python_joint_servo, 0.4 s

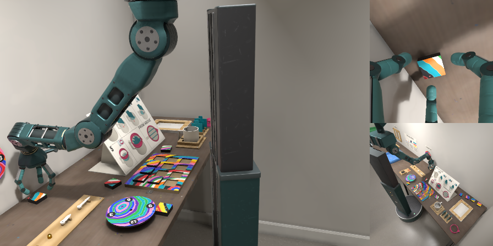R joints 15 34 60 -35 -74 -116, 569 -192 53, 1 0 -100, -27 96 0, 70, tips 0 -43 153, 37 22 152, -38 22 153. Torso joints 772. Base. Camera 35 797 602, -2 -94 -33, -100 5 -6
arm.servo_j([0.260, 0.591, 1.044, -0.611, -1.283, -2.025])
arm.gripper.move(0.070)
arm.move_thumb(0.000, -0.043, 0.153)
arm.move_index(0.037, 0.022, 0.152)
arm.move_middle(-0.038, 0.022, 0.153)
torso.move(0.772)
base.move(0.000, 0.000, 0.000)

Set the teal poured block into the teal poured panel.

arm.servo_j([0.245, 0.621, 0.944, -0.622, -1.227, -2.002])
arm.move_index(0.038, 0.022, 0.152)
arm.move_middle(-0.037, 0.022, 0.153)
